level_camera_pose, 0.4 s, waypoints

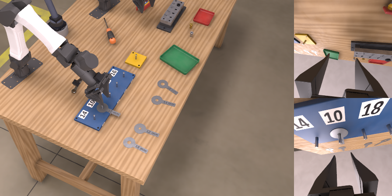R -117 1159 865, 68 66 -31, 40 2 92, 44. L 57 1119 1417, 41 81 -43, 66 6 75, 75. Camera 1238, 4 80 60, 100 -5 0
R471790466568566469540502592044 L514780604541581457566506575075

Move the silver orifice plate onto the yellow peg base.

R480805462565570471541501591044
